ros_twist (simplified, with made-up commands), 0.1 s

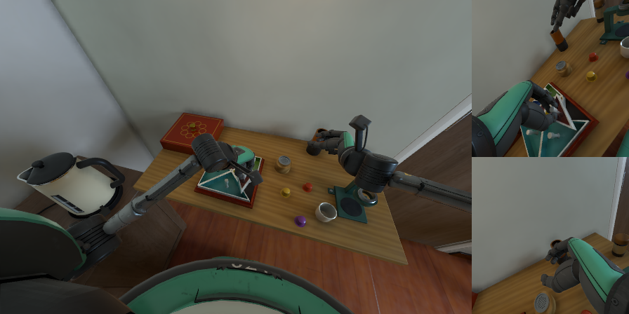R 502 -202 175, 59 57 -58, 69 -72 0, 29, tips 15 25 124, 23 69 125, 6 69 125, -10 40 66, -21 39 60. L 382 24 110, 1 -3 -100, -88 48 -2, 4, tips 14 -36 124, 25 -56 126, 6 -54 125, -10 -43 56, -22 -42 51. Base. Head 8 48. Camera 95 10 543, 63 9 -77, 13 -99 -1

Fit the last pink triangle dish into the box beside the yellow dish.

right_twist: {linear: {x: 0.000, y: 0.000, z: 0.000}, angular: {x: 0.00, y: 0.00, z: 0.00}}
right_gripper: {position: 0.030}
right_thumb: {thumb_x: 0.000, thumb_y: 0.000, thumb_z: 0.000}
right_index: {index_x: 0.000, index_y: 0.000, index_z: 0.000}
right_middle: {middle_x: 0.000, middle_y: 0.000, middle_z: 0.000}
right_ring: {ring_x: 0.000, ring_y: 0.000, ring_z: 0.000}
right_little: {little_x: 0.000, little_y: 0.000, little_z: 0.000}
left_twist: {linear: {x: -0.020, y: -0.058, z: -0.038}, angular: {x: 0.00, y: -0.04, z: 0.29}}
left_gripper: {position: 0.000}
left_thumb: {thumb_x: 0.000, thumb_y: 0.000, thumb_z: 0.000}
left_index: {index_x: 0.000, index_y: 0.000, index_z: 0.000}
left_middle: {middle_x: 0.000, middle_y: 0.000, middle_z: 0.000}
left_ring: {ring_x: 0.000, ring_y: 0.000, ring_z: 0.000}
left_little: {little_x: 0.000, little_y: 0.000, little_z: 0.000}
cmd_vel: {linear: {x: 0.000, y: 0.000}, angular: {z: 0.00}}
head: {pan: 0.00, tilt: 0.00}
